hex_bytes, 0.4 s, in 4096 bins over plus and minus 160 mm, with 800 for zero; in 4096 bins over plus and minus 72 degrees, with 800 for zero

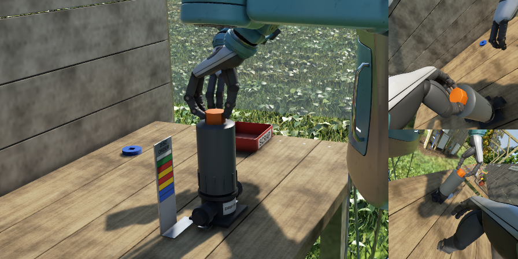R 56 334 1280, 0 100 0, -42 0 -91, 69, tips 15 5 125, 21 88 126, 4 89 125. L 27 284 1030, 1 100 0, 94 -1 -34, 33, tips 14 -23 124, 22 -71 125, 4 -70 124. Base. Camera 509, -1 30 96, 100 5 0

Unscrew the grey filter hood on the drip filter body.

80080080080080080046B8008008008008008008008008007F57FE7F880F8022E4D118138097F5800800800800800800800800800
